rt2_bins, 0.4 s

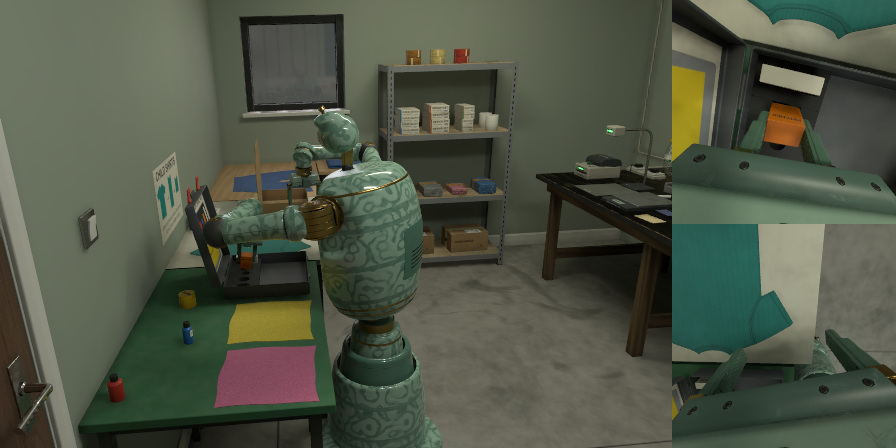R 450 -309 209, 9 -10 -99, -71 -71 0, 110. L 516 29 70, 23 -10 -97, -84 -53 -14, 43. Base. Camera -605 1485 803, 43 -85 -32, -90 -44 -3

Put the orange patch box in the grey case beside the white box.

0 128 128 128 128 128 128 0 130 127 121 135 144 129 169 128 128 128
